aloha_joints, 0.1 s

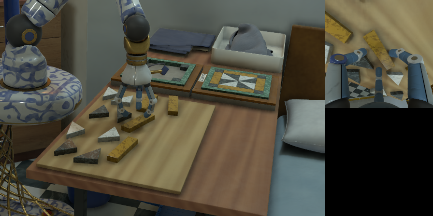R joints -45 41 -69 120 51 52 28, 456 -70 56, 6 -2 -100, 15 -99 3, 57, tips 0 -40 146, 30 17 146, -30 18 146. Torso joints 466. Base. Camera 831 -1498 723, -19 90 -40, 97 23 7
[-0.781, 0.709, -1.211, 2.093, 0.889, 0.900, 0.491, 0.40, 0.000, -0.040, 0.146, 0.030, 0.017, 0.146, -0.030, 0.018, 0.146, 0.466, 0.000, 0.000, 0.000]

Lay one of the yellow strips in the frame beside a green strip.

[-0.774, 0.715, -1.205, 2.094, 0.894, 0.891, 0.485, 0.42, 0.000, -0.039, 0.146, 0.032, 0.019, 0.147, -0.032, 0.019, 0.147, 0.466, 0.000, 0.000, 0.000]
